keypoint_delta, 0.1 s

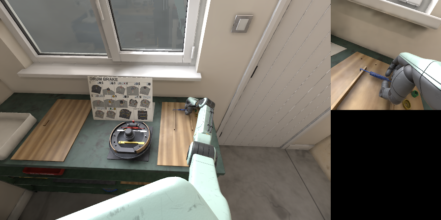R 150 783 702, -32 94 8, 6 -7 100, 7, tips 23 38 129, 24 75 131, 8 53 90, -13 49 80. Base. Head 70 48. Camera 804, 0 74 67, 100 0 0

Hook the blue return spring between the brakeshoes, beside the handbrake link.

R500499500500501504499501495t500500500i500497500m500500500r500500500 B500500500
